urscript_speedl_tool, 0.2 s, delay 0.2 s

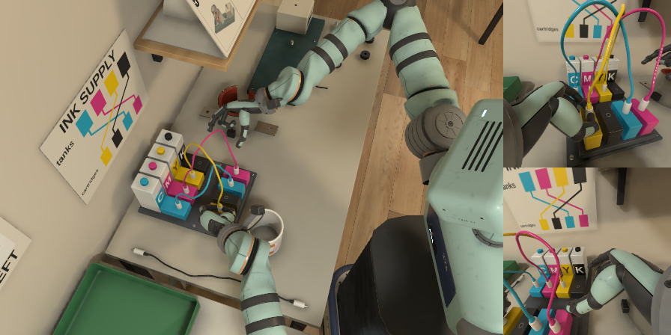R -66 806 555, -43 63 -65, -84 0 55, 48, tips 12 -2 103, 12 81 104, 6 36 62. L -74 864 393, 14 69 71, 98 0 -20, 2, tips 15 -28 91, 15 -49 91, 5 -37 54. Base. Camera 1739, 0 87 50, 100 0 0

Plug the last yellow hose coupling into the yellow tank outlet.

speedl(in_tool([0.000, 0.000, 0.000, 0.00, 0.00, 0.00]), a=5) # right
rq_move(102) # right
set_thumb([0.000, 0.000, 0.000]) # right
set_index([0.000, 0.000, 0.000]) # right
set_middle([0.000, 0.000, 0.000]) # right
speedl(in_tool([-0.011, 0.001, 0.014, 0.00, 0.00, 0.00]), a=5) # left
rq_move(255) # left
set_thumb([0.000, 0.000, 0.000]) # left
set_index([0.000, 0.000, 0.000]) # left
set_middle([0.000, 0.000, 0.000]) # left
set_base([0.000, 0.000, 0.00])
